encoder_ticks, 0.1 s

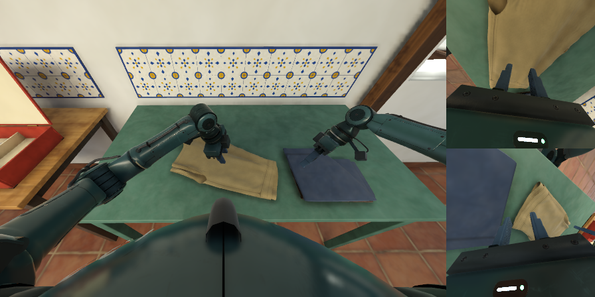R joints 69 64 -82 86 111 -76 -20, 448 -308 928, -13 46 -88, -55 70 45, 39. L joints 51 16 -58 94 53 -91 -42, 477 0 930, 13 -27 -95, 96 -19 19, 35. Torso joints 455. Base. Head 0 48. Camera 108 0 1381, 67 0 -74, 0 -100 0
2831,2773,1110,3026,3309,1185,1825,39,2628,2230,1394,3113,2648,1017,1568,35,455,0,0,2048,2049,2594

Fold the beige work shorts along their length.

2828,2788,1092,3023,3351,1236,1860,39,2622,2190,1374,3104,2631,1013,1602,35,455,0,0,2048,2049,2594
